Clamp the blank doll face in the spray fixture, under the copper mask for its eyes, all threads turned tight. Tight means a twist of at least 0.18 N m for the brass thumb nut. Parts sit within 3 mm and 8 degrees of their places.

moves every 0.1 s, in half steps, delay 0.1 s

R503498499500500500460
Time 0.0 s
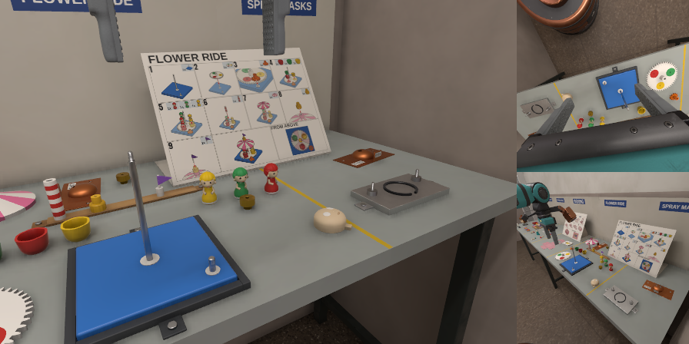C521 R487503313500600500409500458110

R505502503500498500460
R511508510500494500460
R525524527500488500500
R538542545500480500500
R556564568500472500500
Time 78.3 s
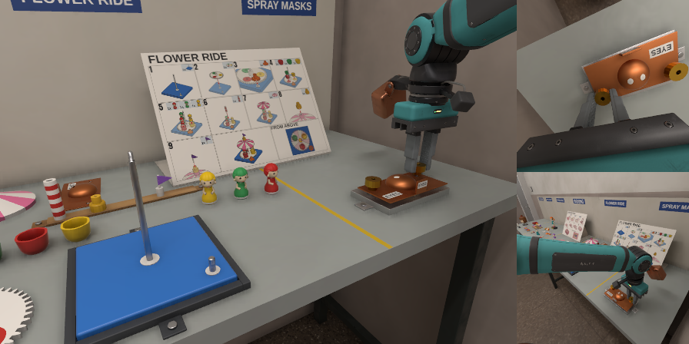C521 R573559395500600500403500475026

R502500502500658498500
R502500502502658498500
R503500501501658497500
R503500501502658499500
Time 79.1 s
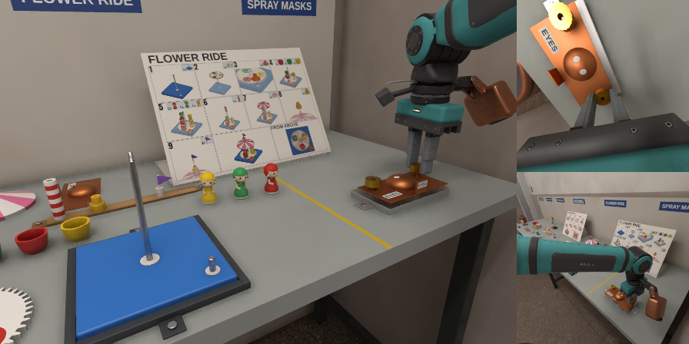C521 R573559395499600500481500598026

R500500500500658500500
R500500500500658500500
R500500500500658500500
R500500500500638500500
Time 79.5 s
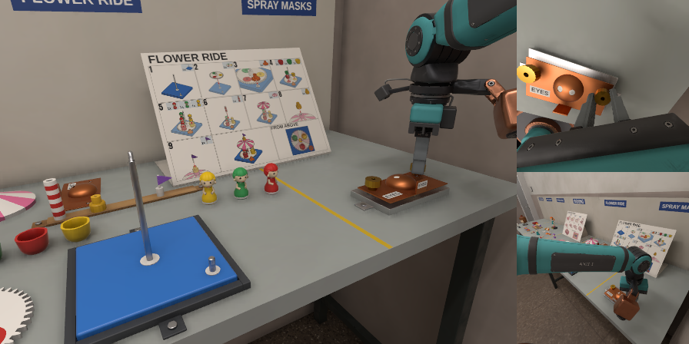C521 R573560394500600500558500581026

R500500500500598500500
R500500500500554500510
R500500500500524500508
hold
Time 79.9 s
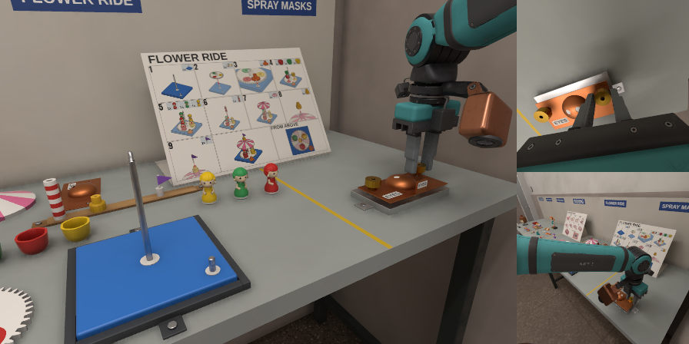C521 R573560394500600500594500534036

hold
R499496497502480501500
R501496498502436501500
R500496500500392500500
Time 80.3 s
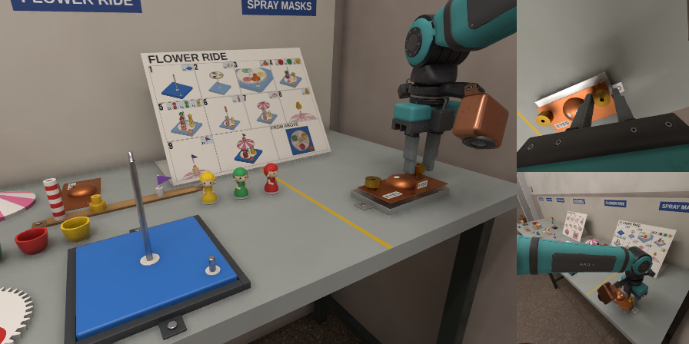C521 R574560395500600500595500532034

R501496498500362500500
R498496499500350500500
R499496499500346500500
R499496498502346499500
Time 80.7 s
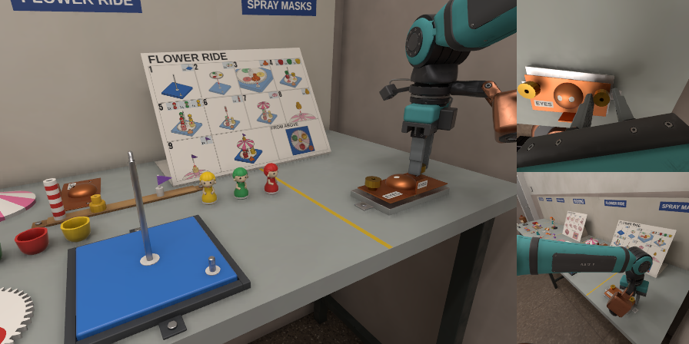C521 R574560395500600500568500574034

R499496498502344499500
R498496499502344500500
R498496498502344500500
R498496498502344500500
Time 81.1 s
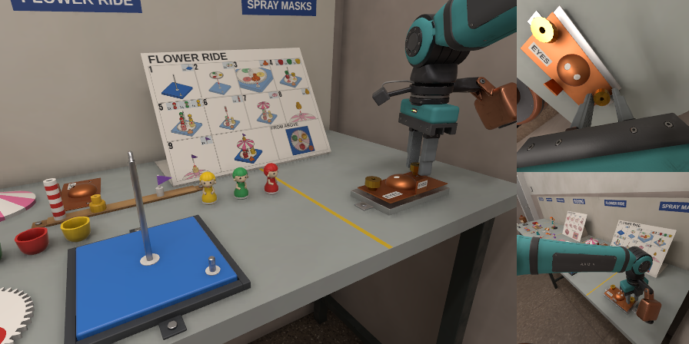C521 R574560395500600500483500599034

R499496497500344500500
R499496497500344500500
R499496499501344499500
R499496498503344501500
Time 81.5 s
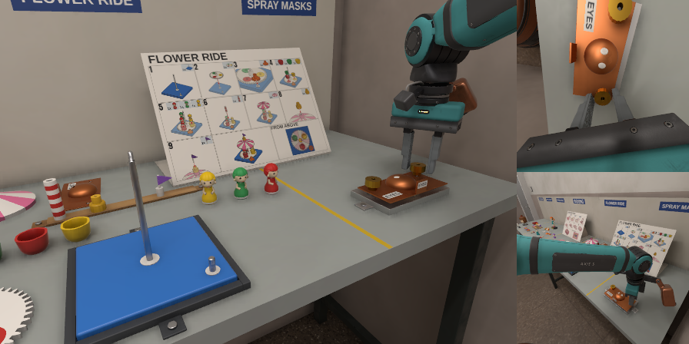C521 R573560395500600499416500555034

R499496498503344501500
R500496498500344500500
R500496498500344500500
R499496498500344500500
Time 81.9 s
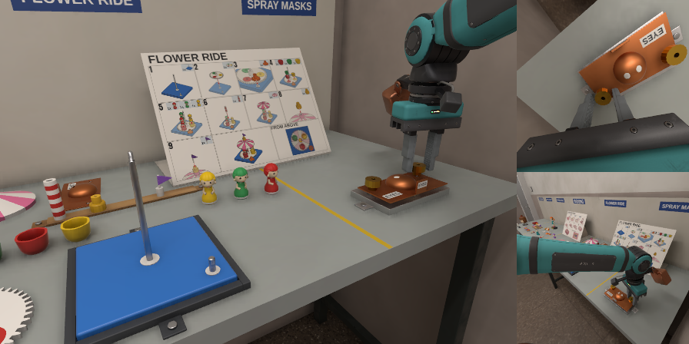C521 R573559395500600500401500487034

R499496497500344500500
R500496497500344500500
R499498498500344500500
R499498498500344500500
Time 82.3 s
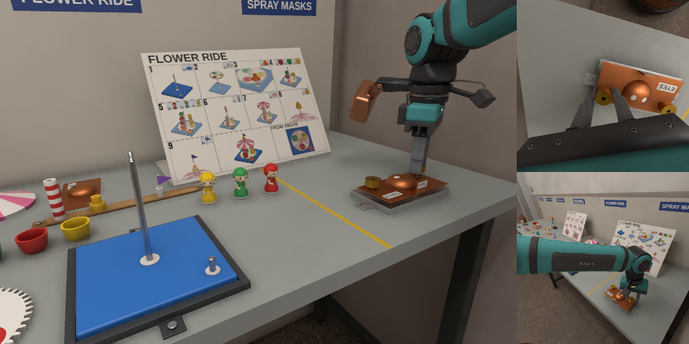C521 R573559395500600500451500413034

R499498498500346500500
R500496498500346500500
R500496498498344500500
R501496498498344499500
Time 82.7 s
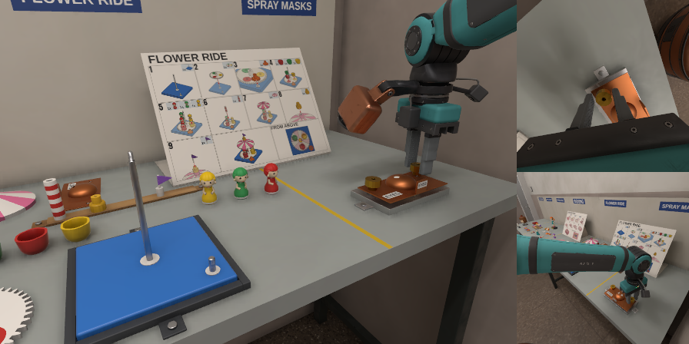C521 R573559395500600501529501404034

R498498499498344499500
R498498499500348500500
R499498498500378500500
R499496498500420500466
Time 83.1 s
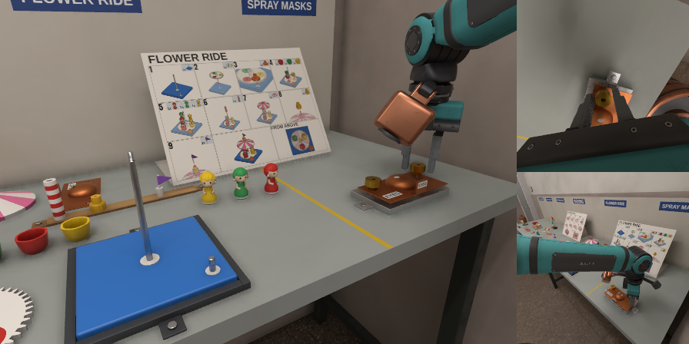C521 R573559395500600500590500456034

hold
hold
hold
hold
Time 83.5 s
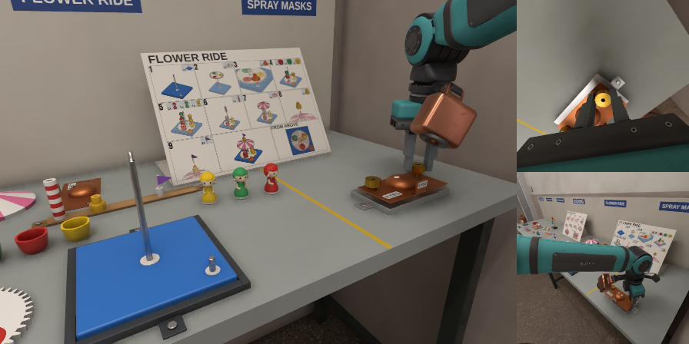C521 R573559395500600500599500489026

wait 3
R500496496
R498496496
hold
hold
R498496496500546500500
R500496496500590500500
R499496496500632500500
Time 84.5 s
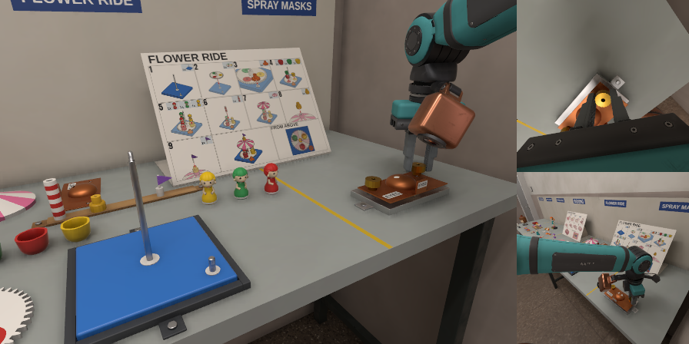C521 R573559395500600500598500481026

R499496496500648500500
R498496496500654500500
R498496497500656500500
R497496497500658500500
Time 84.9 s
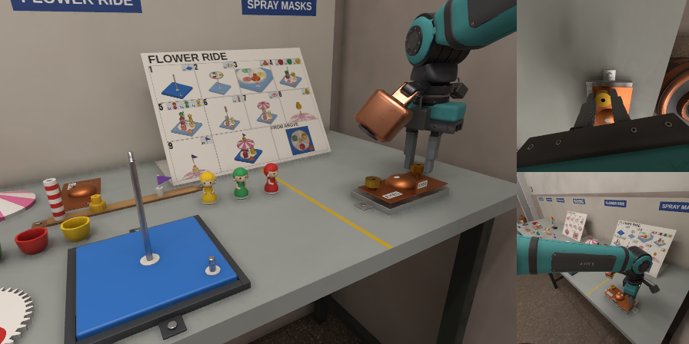C521 R574559395500600500559500419026

R497496498500658500500
R496496499499658502500
R496496500502656502500
R494496500502656502500
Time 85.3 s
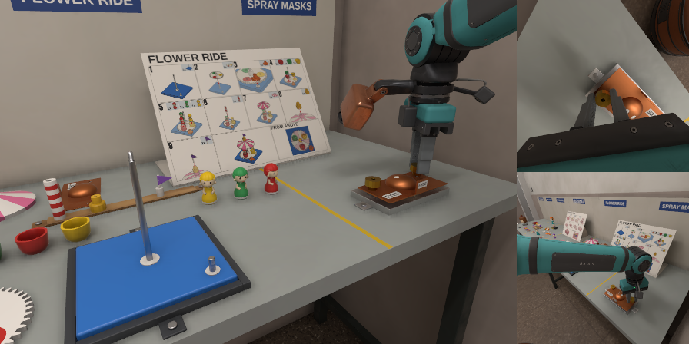C521 R574559394500600500481500402026

R494496502502658501500
R495496503503658501500
R495496504503658500500
R496496502503658500500
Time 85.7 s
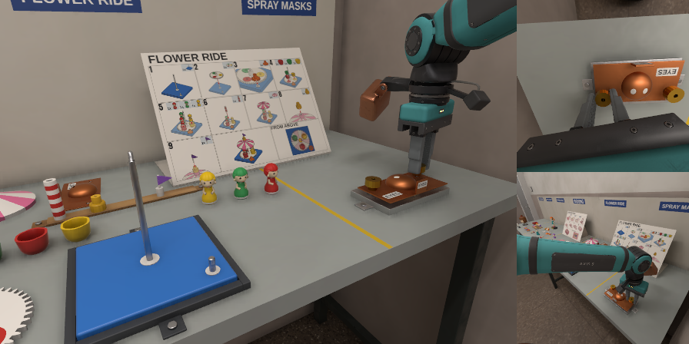C521 R573559394500600499422500438026

R497496501502658501500
R498496499502658501500
R498496500502656500500
R498496500500656500500
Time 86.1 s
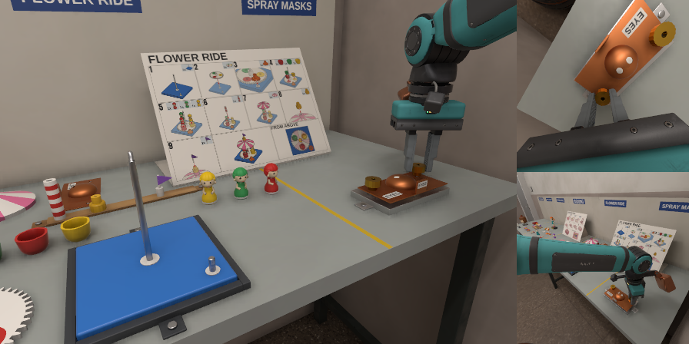C521 R573560395500600500403500525024

R497496499500656500500
R497496499500658500500
R497496500501658499500
R497496500500658500500
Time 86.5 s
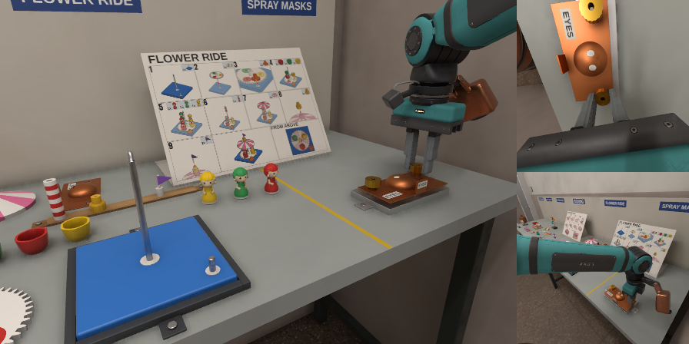C521 R573560395500600500443500582024

R498496499500658500500
R498496500500658500500
R498496500500658500500
R498496500500656500500
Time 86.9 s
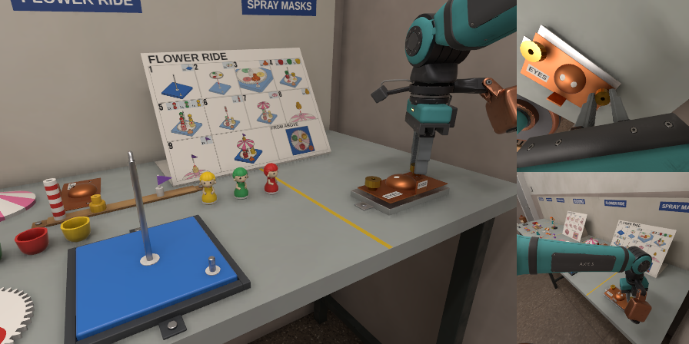C521 R573560394500600500521500598024

R498496501500656500500
R498496501500638500500
R499496501500598500500
R497496501500556500510
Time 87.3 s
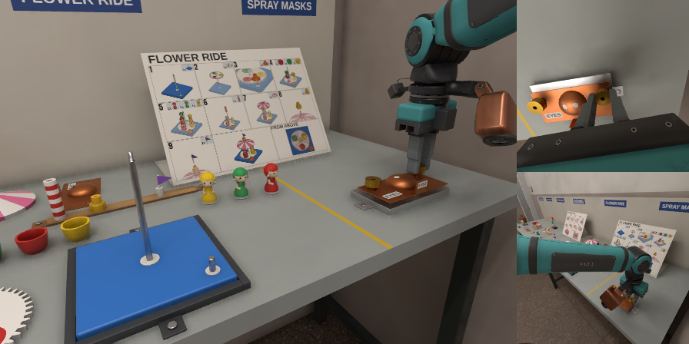C521 R573560394500600500589500546024

hold
R498496499
hold
R501496498500480500500
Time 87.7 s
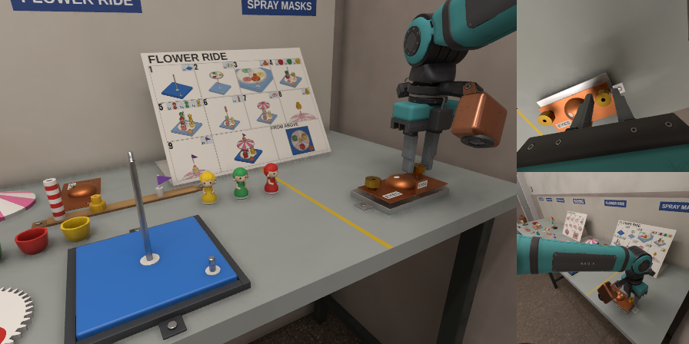C521 R573559395500600500595500531034

R499496497500436500500
R499498497500394500500
R499498497500364500500
R499498497500350500500
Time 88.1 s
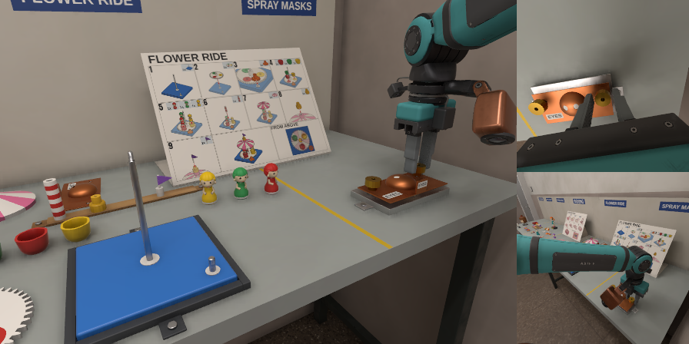C521 R573559395500600500581500559034

R500498497501346499500
R500496497502344499500
R499496498502344499500
R500496498502344500500
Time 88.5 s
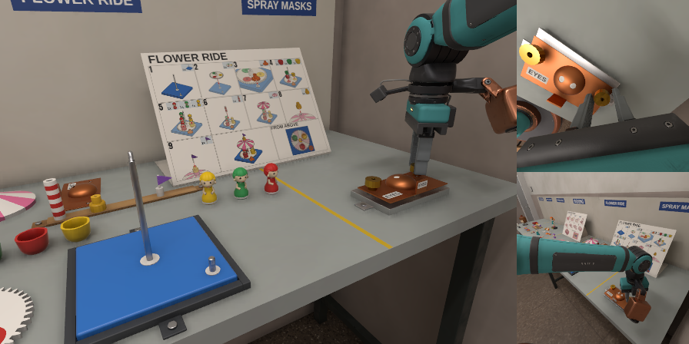C521 R573560395500600500524500597034

R498498498500344500500
R498498498500344500500
R499496497500344500500
R499496497502344501500
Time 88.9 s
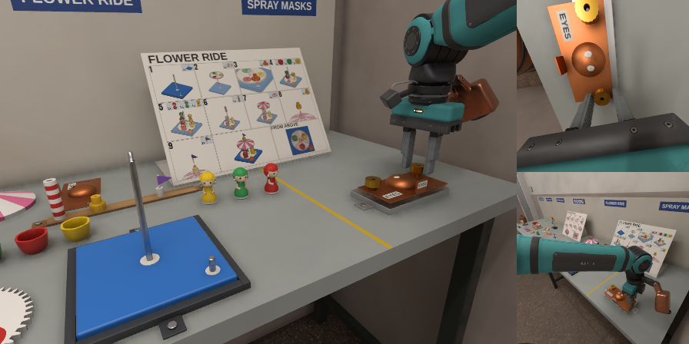C521 R573559395500600500437500578034

R500496497501344501500
R501496497501344502500
R499498498500344500500
R500498498502344500500
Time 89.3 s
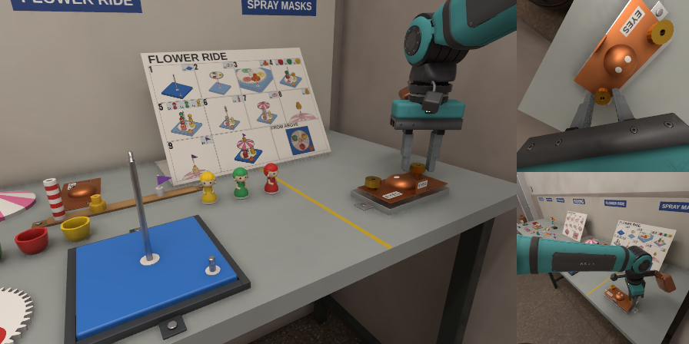C521 R573559395500600500400500507034

R498498498502344500500
R499496498502344500500
R499496497500344500500
R500496497500344500500
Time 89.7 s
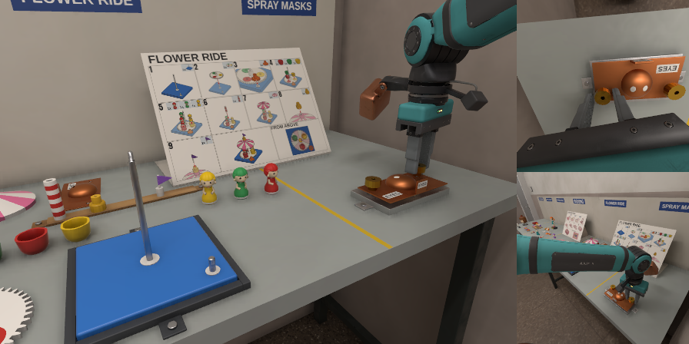C521 R573559395500600500427500432034

R500498497500344500500
R501498497500344500500
R499498498500344500500
R500498498500344500500
